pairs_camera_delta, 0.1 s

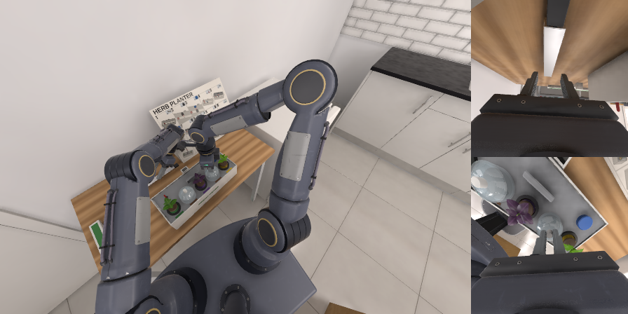R -105 45 671, 0 59 81, -4 -81 59, 13. L -384 78 762, -50 82 28, 71 57 -41, 46. Base. Camera 710, 0 -59 -81

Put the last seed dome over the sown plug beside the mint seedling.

R: position x=+0 y=+2 z=+2 rotation rx=+0.0 ry=+0.1 rz=+0.0 grip=-7 | L: position x=+0 y=+0 z=+0 | base forward=+0 left=+0 turn_left=+0.0
